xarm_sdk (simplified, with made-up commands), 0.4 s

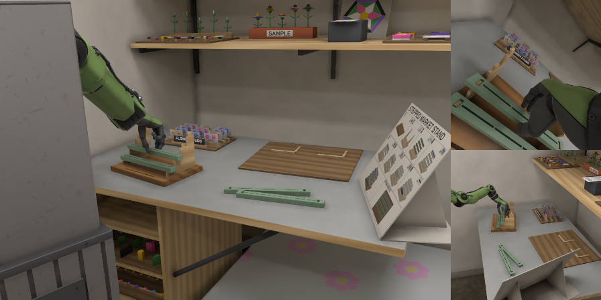R 480 -631 92, -16 -1 -99, 16 -99 -2, 32, tips 15 23 125, 24 71 125, 7 71 126, -10 40 66. Base. Camera -862 192 559, 72 -63 -30, -67 -75 -3
arm.set_servo_cartesian([480.2, -630.5, 92.3, -179.0, 8.9, 9.3])
arm.set_gripper_position(287)
arm.move_thumb(15.1, 23.2, 124.8)
arm.move_index(23.6, 70.6, 125.4)
arm.move_middle(6.6, 70.6, 125.7)
arm.move_ring(-9.9, 40.0, 65.7)
base.move(0.0, 0.0, 0.0)

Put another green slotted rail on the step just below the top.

arm.set_servo_cartesian([480.3, -630.1, 115.9, -179.0, 8.8, 9.3])
arm.set_gripper_position(283)
arm.move_thumb(15.2, 23.3, 124.8)
arm.move_index(23.3, 70.5, 125.4)
arm.move_middle(6.6, 70.7, 125.7)
arm.move_ring(-9.9, 39.4, 65.0)
